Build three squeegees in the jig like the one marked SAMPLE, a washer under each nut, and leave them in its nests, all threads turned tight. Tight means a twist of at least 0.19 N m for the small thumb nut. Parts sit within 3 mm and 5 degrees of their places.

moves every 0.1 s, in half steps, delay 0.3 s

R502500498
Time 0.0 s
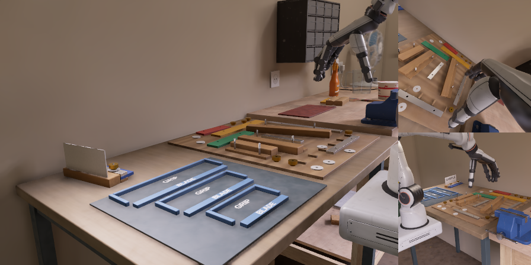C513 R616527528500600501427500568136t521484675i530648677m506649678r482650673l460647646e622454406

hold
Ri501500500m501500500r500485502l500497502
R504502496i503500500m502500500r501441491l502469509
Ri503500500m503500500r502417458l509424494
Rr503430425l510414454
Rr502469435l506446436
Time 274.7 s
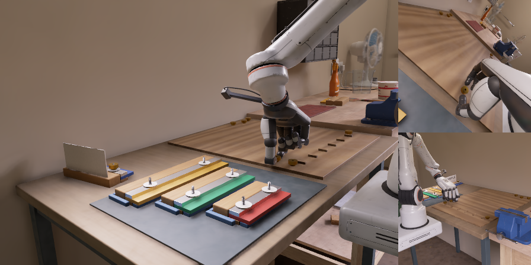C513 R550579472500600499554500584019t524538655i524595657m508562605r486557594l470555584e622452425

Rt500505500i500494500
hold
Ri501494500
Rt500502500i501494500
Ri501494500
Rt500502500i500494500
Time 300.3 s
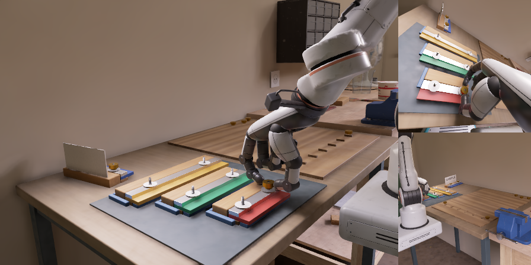C513 R533572412500600500455500589010t514543654i536587656m509563599r486559588l470557579e630452427

Rt506509498i495491497
Rt506506499i495493498
Rt506505499i496495498
Rt507504498i496495497
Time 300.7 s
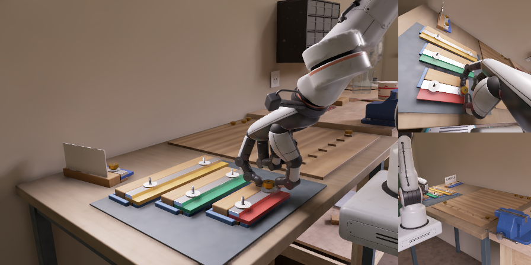C513 R533572412500600500455500589000t511550654i538580656m509563599r486559588l470557579e630452427

Rt508504498i495495497
Rt509504498i494496497
Rt510504498i494496497
Rt510505497i495495497
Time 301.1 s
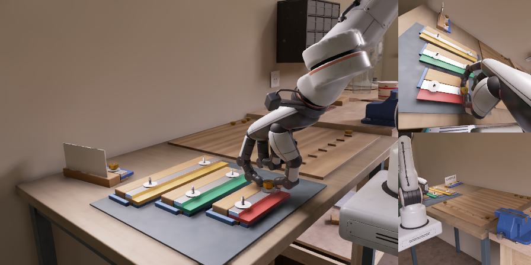C513 R533572412500600500455500589002t513549655i536581657m509563599r486559588l470557579e630452427

Rt509506497i495494497
Rt508507497
Rt503500499i497501499
Rt502497499i500503499
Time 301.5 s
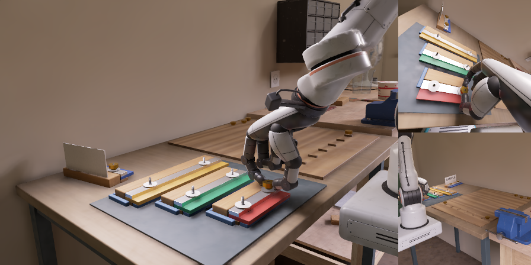C513 R533572412500600500455500589007t521545655i528584657m509563599r486559588l470557579e630452427

Rt501496499i500504499
Rt498497500i503503500
Rt492500500i508500500
Rt487504500i512497500
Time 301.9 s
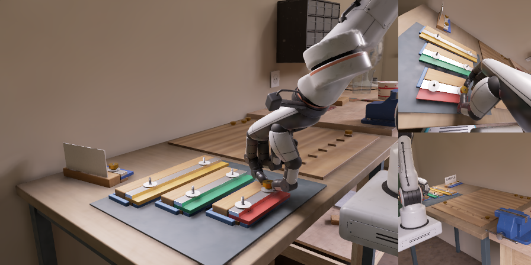C513 R533572412500600500455500589012t524542654i526588656m509563599r486559588l470557579e630452427

Rt487506500i511494500
Rt493507500i506494500
Rt500508499i500493499
Rt506509499i496492498
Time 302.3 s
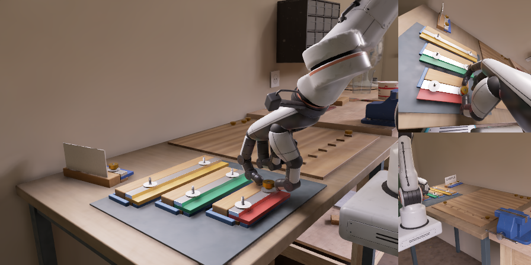C513 R533572412500600500455500589009t511544654i538586656m509563599r486559588l470557579e630452427

Rt506508498i495492497
Rt506505499i495494498
Rt507504498
Rt508504498i495495497
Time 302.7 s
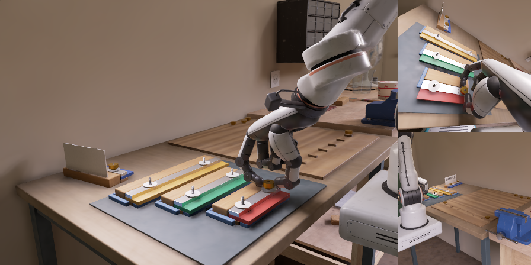C513 R533572412500600500455500589000t511551654i538580656m509563599r486559588l470557579e630452427

Rt509504498i495495497
Rt509504497i494495496
Rt510505497i495495496
Rt510506497i495494496
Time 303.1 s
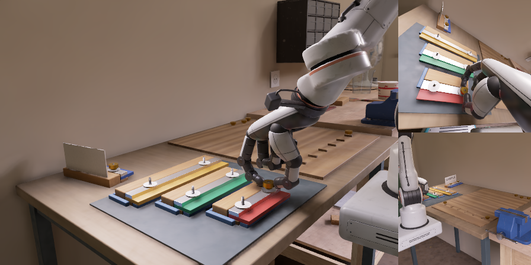C513 R533572412500600500455500589003t514548655i534582657m509563599r486559588l470557579e630452427

Rt509507497i496494497
hold
Rt502498500i499502500
Rt501496500i500505500
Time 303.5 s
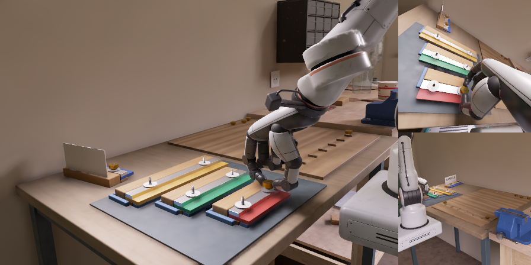C513 R533572412500600500455500589007t522545655i526584657m509563599r486559588l470557579e630452427

Rt500496500i502504500
Rt495498500i506501500
Rt489502500i511498500
Rt486505500i512495500
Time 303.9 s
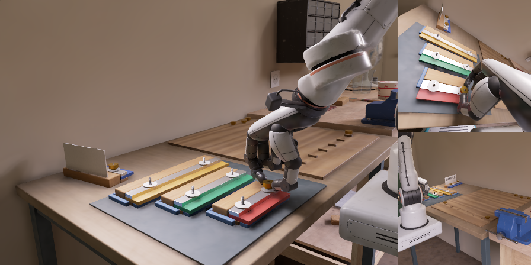C513 R533572412500600500455500589013t523542655i526589657m509563599r486559588l470557579e630452427

Rt490507499i508494499
Rt497507499i502493499
Rt504508499i497492498
Rt507509498i495491497
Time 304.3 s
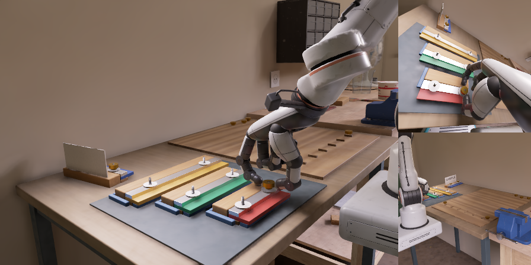C513 R533572412500600500455500589007t509546654i539584657m509563599r486559588l470557579e630452427

Rt507506499i495493497
Ri496494497
Rt507505498i495495497
Rt509504498i495495497
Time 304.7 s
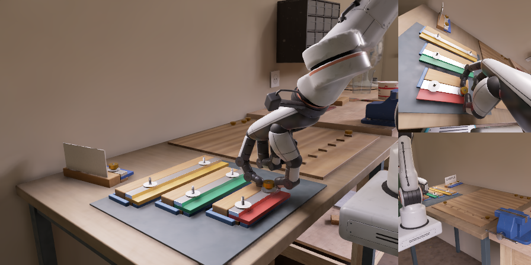C513 R533572412500600500455500589000t511550654i538580657m509563599r486559588l470557579e630452427

Rt510504497i494495496
Rt511505497i494495496
Rt510506497i494494496
Rt509507497i496494497
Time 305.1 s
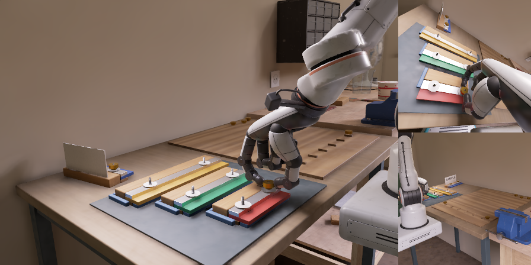C513 R533572412500600500455500589004t514547655i533583657m509563599r486559588l470557579e630452427

Ri498493497
Rt503499500i499501500
Rt501496500i499504500
Rt500496500i500504500
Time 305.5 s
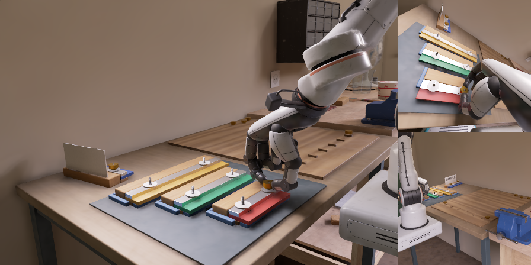C513 R533572412500600500455500589007t523545655i526585657m509563599r486559588l470557579e630452427

Rt496497499i503502499
Rt491501500i509499500
Rt487504500i512496500
Rt488506500i511495500
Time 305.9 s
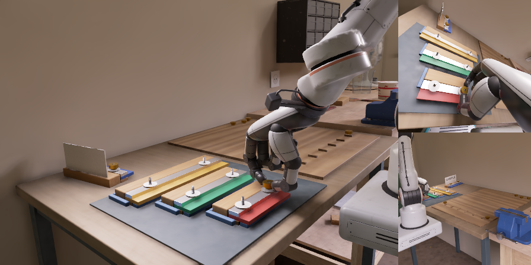C513 R532572412500600500455500589013t523541655i526589656m509563599r486559588l470557579e630452427

Rt495506499i505494499
Rt502508499i499493498
Rt506509498i495491497
Rt507507499i495493498
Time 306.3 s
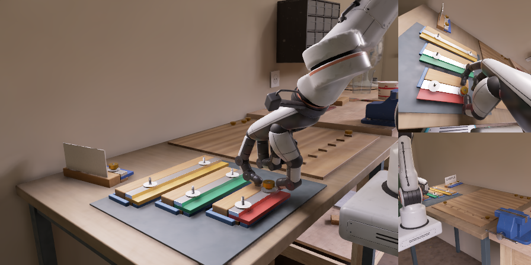C513 R533572412500600500455500589005t509547654i540583656m509563599r486559588l470557579e630452427

hold
Rt507505498i496495497
Rt507504498i495495497
Rt508504498i494495497
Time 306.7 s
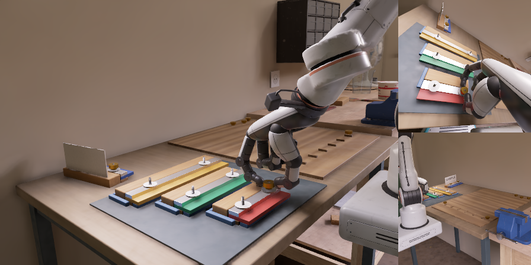C513 R533572412500600500455500589001t512550655i537581657m509563599r486559588l470557579e630452427

Rt509505497i494495497
Rt509505497i494495497
Rt508506497i495494497
Rt508507497
